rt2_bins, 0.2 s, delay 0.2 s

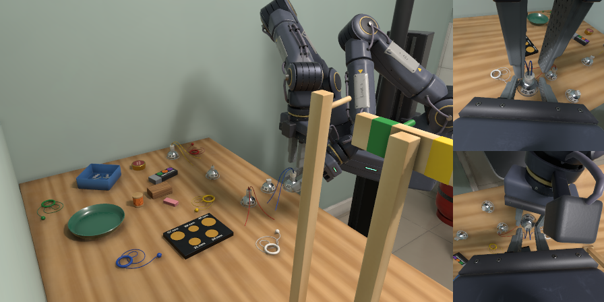R 487 -41 189, 0 0 -100, 35 94 0, 25. L 490 -43 124, 62 -53 -57, -65 -76 0, 44. Base. Camera 1238 375 606, -68 -60 -42, -66 75 0

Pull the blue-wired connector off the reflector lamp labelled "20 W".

0 128 128 119 128 128 128 198 128 128 128 128 128 128 175 128 128 128
